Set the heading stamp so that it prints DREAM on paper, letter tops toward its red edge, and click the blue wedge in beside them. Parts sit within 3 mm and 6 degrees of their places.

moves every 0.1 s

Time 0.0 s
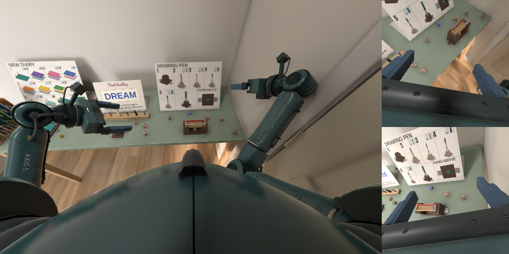C552 R560579366469556577595517527110e542596277 L440587331558562553558514420110e400596240

hold
B501501501
B503505503
B506511507
B509516510
B512521513
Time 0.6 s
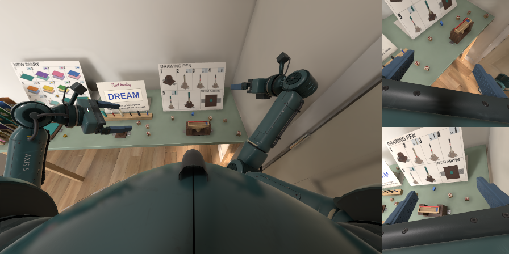C552 R560579366469556577595517527110e542596277 L440587331557562553558514420110e399596241

B514525516
B516529518
B518533520
B520535522
B521537524
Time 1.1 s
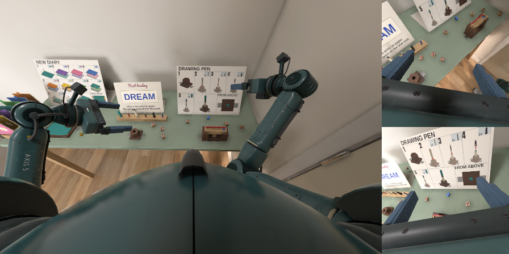C552 R560579366469556577595517527110e542596277 L440587331558562553558514420110e400596240

B521538524
B521538524
B521538524
B520536523
B519534522
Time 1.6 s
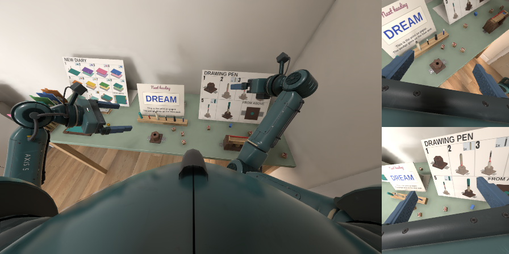C552 R560579366469556577595517527110e542596277 L440587331558562553558514420110e400596240

B518531520
B516528518
B514524515
B511520512
B508515509
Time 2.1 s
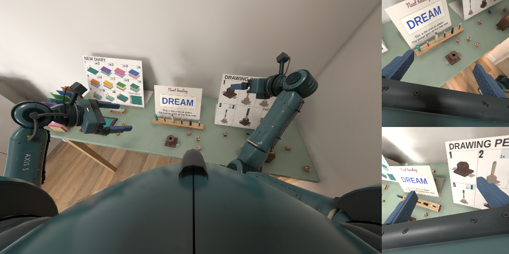C552 R560579366469556577595517526110e542596277 L440587331558562553558514420110e400596240

B505510506
hold
hold
hold
B499501504
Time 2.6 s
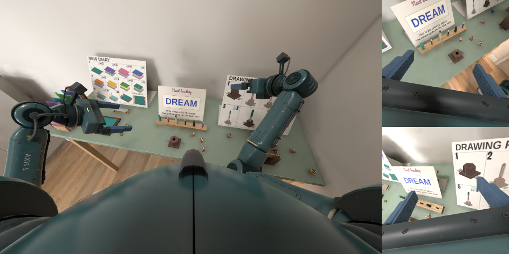C552 R560579366469556577595517527110e542596277 L440587331558562553558514420110e399596240

B494502518
B486503536
B480504549
B479504552
B483503544
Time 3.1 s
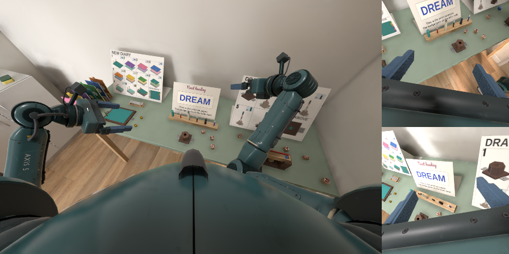C552 R560579366469556577595517527110e542596277 L440587331558562553558514420110e400596241

B490502526
hold
hold
hold
hold
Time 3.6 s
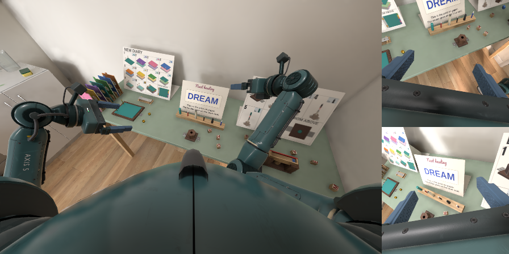C552 R560579366469556577595517526110e542596277 L440587331558562553558514420110e399596240

hold
hold
hold
R506502496499492499493e523504502
R512505491497483498481e540505506
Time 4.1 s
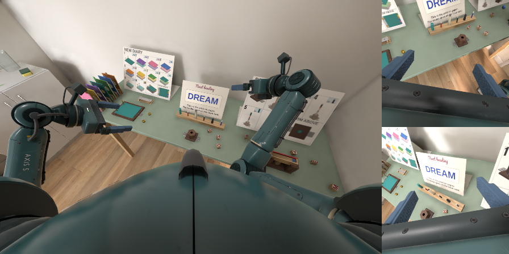C552 R562580365464557573593516533106e545596277 L440587331558562553558514420110e400596240

R520509486495476497500e547500511
R522509484495471497478e548494514
R523508482496468496500e558492509
R524509481496468495484e566490502
R525510481496468494500e569486497
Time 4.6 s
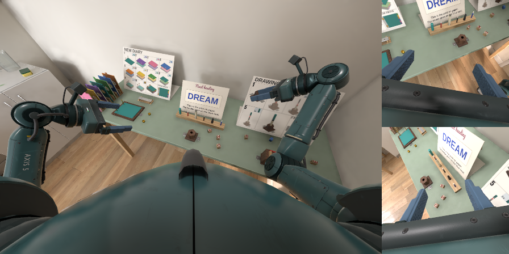C552 R573585355437567541564514575067e574594281 L440587331558562553558514420110e399596240

R524510482497468494485e569479494
R524509482498468494500e565473492
R524509481499468495485e558467493
R524510481500468495500e549463496
R524510482501468495500e541460499
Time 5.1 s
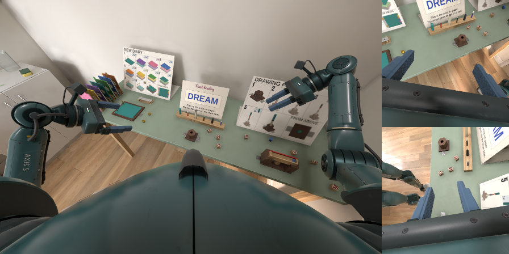C552 R586590346433574499512512598044e605579278 L440587331558562553558514420110e399596240

R524510482501468495500e533458502
R524510482502468495500e526458504
R524510481502467496500e519459505
R524511481502467496500e514462505
R525511481502467497500e509466506
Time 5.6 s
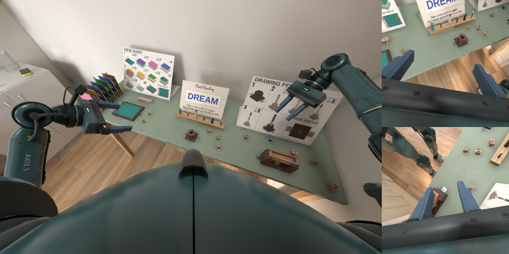C552 R599595336450579466456510589044e618557280 L440587331558562553558514420110e400596240

R525511481503467497500e506474505
R525510481503467498500e504480502
R524511481503467498500e504486501
R524510482503467498500e505490497
R524510482503467499500e507492495
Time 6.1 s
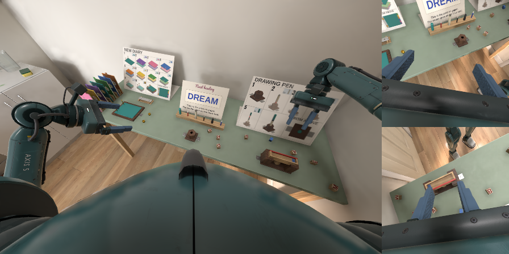C552 R612601326478583449414508550044e621548280 L440587331558562553558514420110e400596240

R525510482502467500500e508491492
R525510481502467500500e510494489
R524510481502467500500e512496484
R524510481501468501500e512497482
R524510482501468501500e512496481
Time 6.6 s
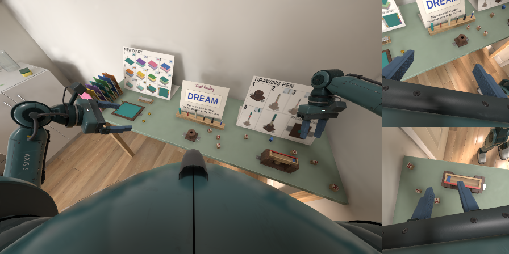C552 R625606316509585447400506493044e627544273 L440587331558562553558514420110e400596241

R525510482501467501500
R525510482500467501500
R524510482500468501500
R524510482500468500500
R524510481499467500500
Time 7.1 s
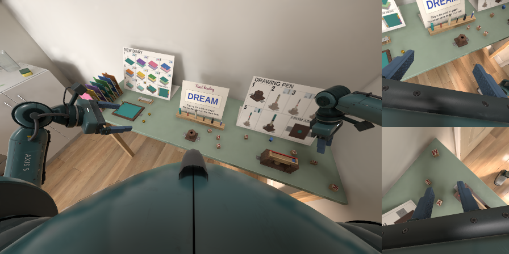C552 R638612306536585462422505438044e633542259 L440587331558562553558514420110e400596240

R524510482499467500500
R525509482499468501500
R525509482499468500500
R524510482499467500500
R524511481499467500500
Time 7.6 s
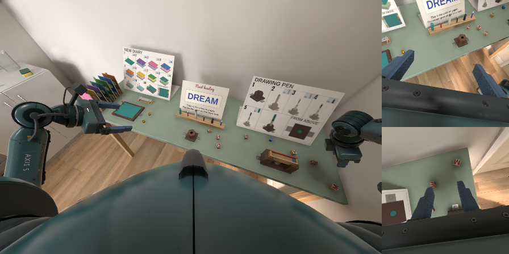C552 R650617296551585487471503404044e638537240 L440587331558562553558514420110e400596240

R524511482499468499500
R523512482499468499500
R522515483499467499500
R521518484499467499500
R519521486499467500500e497489480
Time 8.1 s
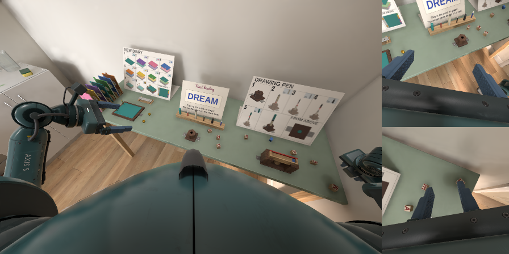C552 R662625287552584517530501405044e637529224 L440587331558562553558514420110e400596240

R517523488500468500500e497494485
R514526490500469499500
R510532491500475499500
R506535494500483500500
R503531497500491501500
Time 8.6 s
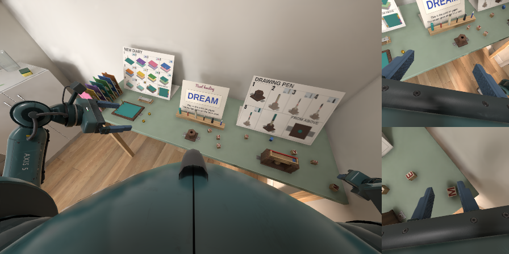C552 R668640283540584537568500426044e637530223 L440587331558562553558514420110e399596241

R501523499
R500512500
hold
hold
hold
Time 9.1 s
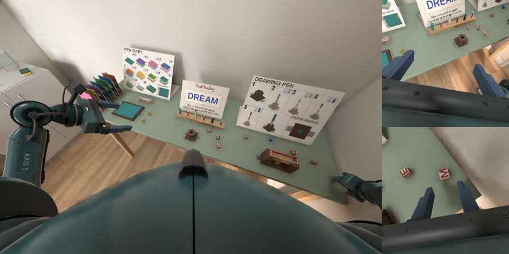C552 R668645283539584538569500427044e638533227 L440587331558562553558514420110e399596241

hold
hold
R501501501500507500500
R503501503500513500500
R504501505500519500500
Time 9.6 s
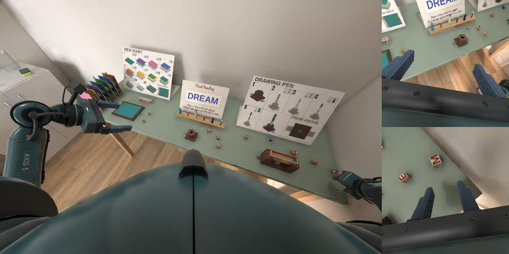C552 R669645283544584532559500419044e638534228 L440587331558562553558514420110e399596241

R506501505500523500500
R506501505500525500500
R506501505500526500500
R506501506500526500500
R506501506499525500500
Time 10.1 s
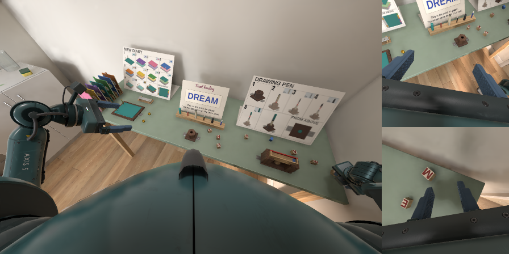C552 R672646286553584509517500401044e638538236 L440587331558562553558514420110e399596241

R506501506499525500500e498508523
R505501505500526500500
R506501506500526499500
R506502505500525500500
R506501505500525500500
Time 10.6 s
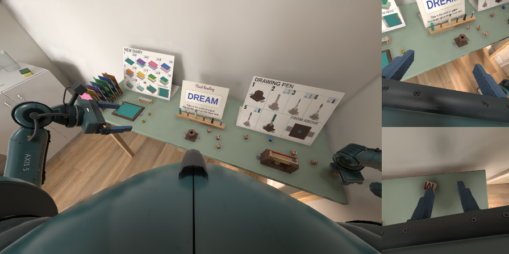C552 R675647289552584484470500404044e636544248 L440587331558562553558514420110e400596240

R506501505500525500500
R505501505500523500500
R505501504500521500500
R504500503500516500500
R503500502499511500500
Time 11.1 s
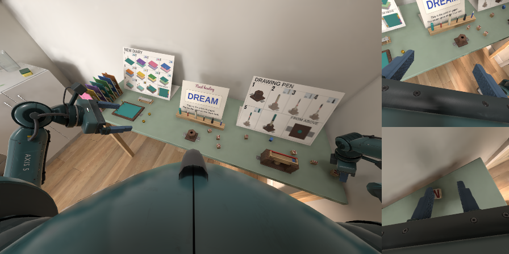C552 R678647291542584466438500422044e632550258 L440587331558562553558514420110e400596240

hold
hold
R500500500
hold
R500498501501500500506
R498486502
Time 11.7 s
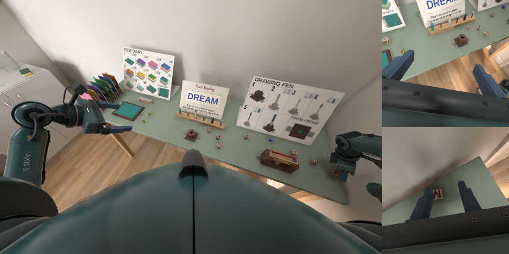C552 R678646291541584465436500423049e632551260 L440587331558562553558514420110e400596240

R496472503500500499510
R490463508
R484462514500500500503
R484471514
R487481510e501491502
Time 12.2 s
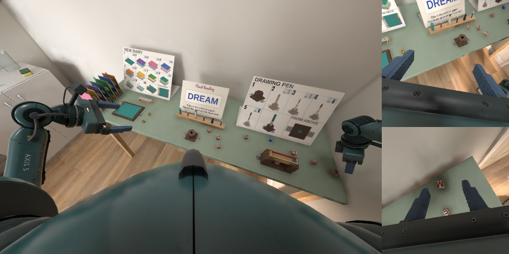C552 R672630296542584466436501423060e635543254 L440587331558562553558514420110e400596240

R493491506e500496504
Re500500503
hold
hold
R507512499500500500492
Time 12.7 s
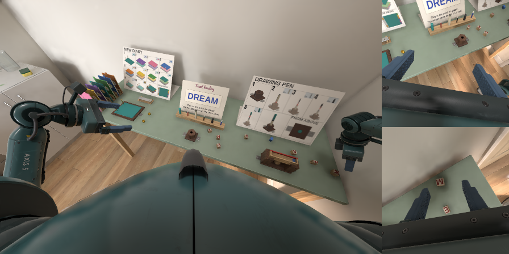C552 R671628298542584465436500423059e635541255 L440587331558562553558514420110e399596241

R514526498500500500484
R520536497
R522537498
R519531498
R513521498
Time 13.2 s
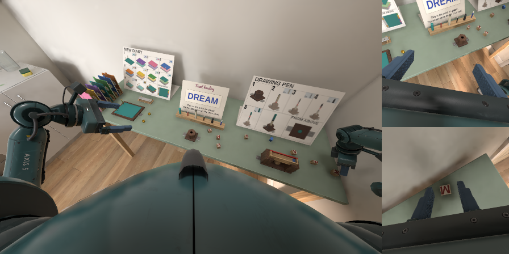C552 R680645296542584465436500423044e630551263 L440587331558562553558514420110e399596241

R506510499
R502503500
R500501501500500500500
hold
R500500500
hold
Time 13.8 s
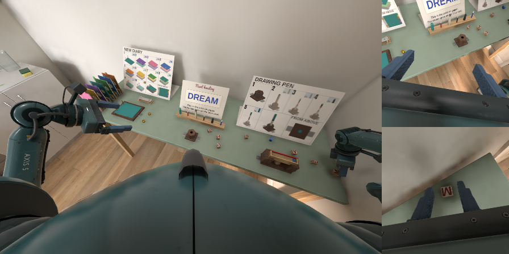C552 R681647296542584465436500423044e628554265 L440587331558562553558514420110e399596241

hold
R500509500500501500490
R501518501
R500520501
R500515500
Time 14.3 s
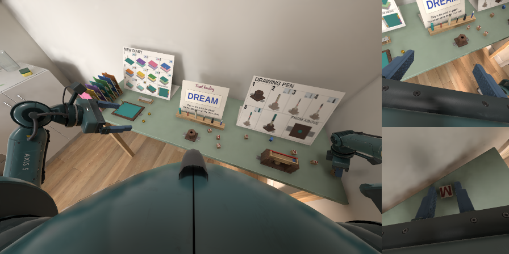C552 R682653296541584464435500424034e625559268 L440587331558562553558514420110e399596240

R500508500
R500503500
hold
R500500500500500500466
R500500500
hold
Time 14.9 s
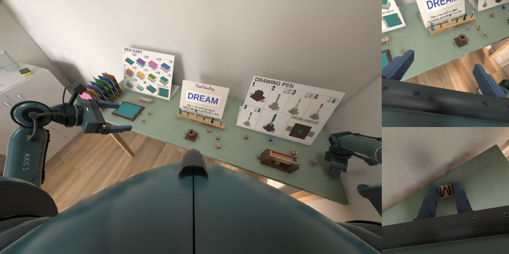C552 R682654296541584465435500424025e624561269 L440587331558562553558514420110e399596241

hold
hold
hold
R500499500
R500493500
R500486500
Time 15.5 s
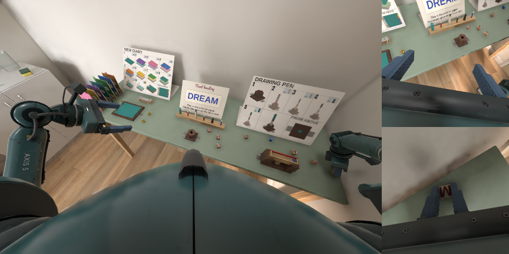C552 R682653296542584465435500424022e624560269 L440587331558562553558514420110e399596241

R500478500
R500474500e512476490
R500482500
R500494500
hold
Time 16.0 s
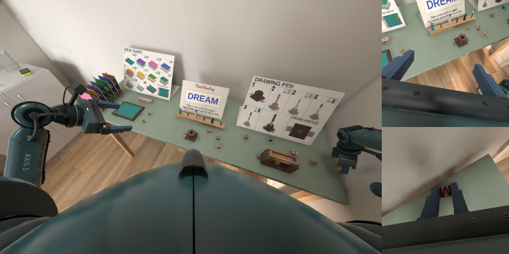C552 R682645296541584464435500424022e629552265 L440587331558562553558514420110e400596240

R500500500
R500499500500501500500
R499495500500506500500
R496491499500513500500
R490489499500521500500
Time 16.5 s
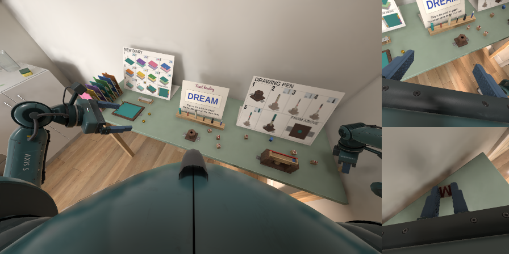C552 R680642296536584459426500433022e628552266 L440587331558562553558514420110e400596240

R484490497500526500500
R480494497500528500500
R479497496500528500500
R478500496500528500500
R478500496500528500500
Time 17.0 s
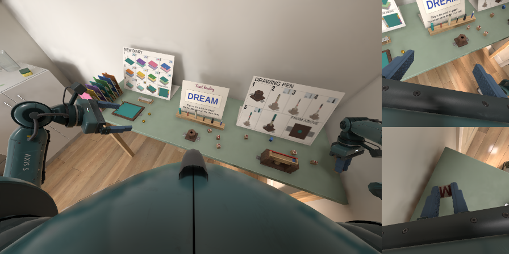C552 R670640295513584447403501478022e625555271 L440587331558562553558514420110e400596240

R478501497500528500500
R478502496500528501500
R478502496500528501500
R479502496500528500500
R478502496500528500500
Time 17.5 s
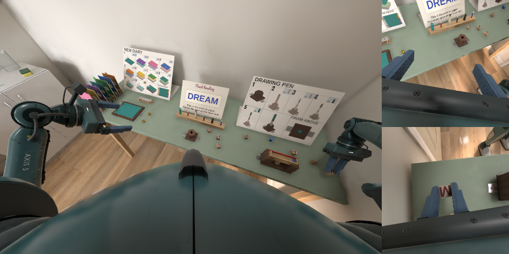C552 R658641293485584448404500529022e623559272 L440587331558562553558514420110e400596240

R478502496500528500500e508496490
R478502496500528501500e510493486
R478502497500528501500
R479503497500528500500
R479503497500528500500
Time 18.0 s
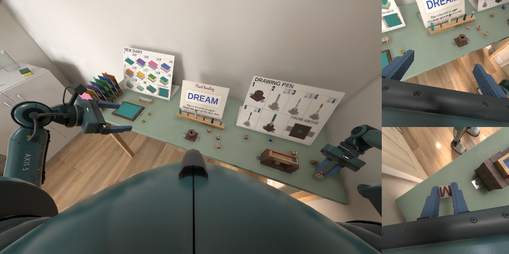C552 R647642291461584462430501572022e628556264 L440587331558562553558514420110e400596240

R479505497500528500500
R480507497501528500500
R482510497501527500500
R485512497500526500500
R490513498500523501500
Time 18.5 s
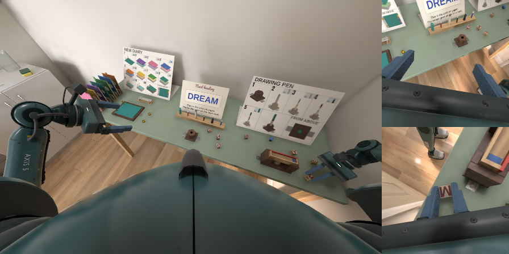C552 R637647290448584485473501596022e633553252 L440587331558562553558514420110e400596241

R496513499500518500500
R499514500500510500500
R499513500
R499508500501500500500
hold
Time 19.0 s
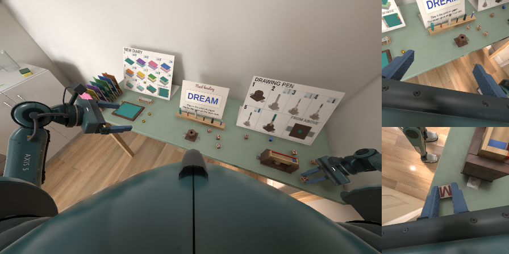C552 R636653290446584492485500599022e633555251 L440587331558562553558514420110e399596240

hold
R500500500
hold
R500502500
R500504500
R500505500
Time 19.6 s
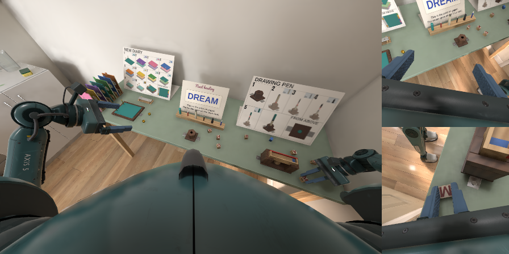C552 R636654290446584492485500599022e633556251 L440587331558562553558514420110e400596240

R500504500
R500503500
R500503500
R500500500
hold
